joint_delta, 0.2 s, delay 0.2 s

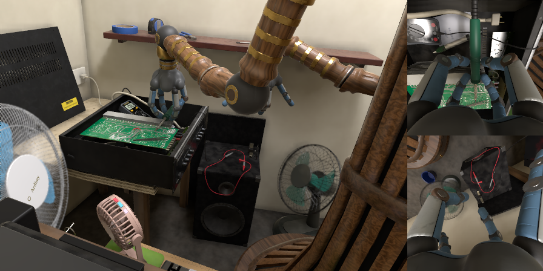R joints 0 3 -31 107 -5 -104 45, 524 -16 771, 14 -4 -99, 96 -25 14, 38, tips 0 -33 179, 142 0 161, 0 24 179, -142 0 161. L joints 23 10 -13 94 6 -101 88, 618 336 745, 6 -5 -100, 11 -99 5, 44, tips 0 32 179, 31 0 179, 0 -31 179, -34 0 179. Torso joints 421. Camera -366 679 1189, 79 -41 -46, -42 -90 7

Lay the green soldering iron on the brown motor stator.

R500500500500500500500492t500507500i503500497m500497500r496500497 L500500500500500500500489t500492499i492500499m500505499r506500499
